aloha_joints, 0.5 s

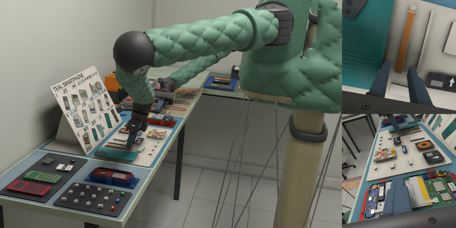R joints 42 62 -81 111 143 -34 79, 560 -157 64, -1 94 -34, 100 1 0, 0. L joints 84 52 -126 125 44 -60 91, 571 230 37, 24 0 -97, 0 -100 0, 30. Torso joints 830. Base. Camera 93 1714 723, 20 -92 -33, -97 -23 7
[1.474, 0.904, -2.195, 2.190, 0.776, -1.044, 1.585, 0.27, 0.728, 1.081, -1.411, 1.938, 2.499, -0.585, 1.374, 0.00, 0.830, 0.000, 0.000, 0.000]

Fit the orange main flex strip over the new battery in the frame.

[1.473, 0.901, -2.193, 2.190, 0.775, -1.047, 1.588, 0.27, 0.727, 1.082, -1.410, 1.938, 2.499, -0.586, 1.372, 0.00, 0.830, 0.000, 0.000, 0.000]
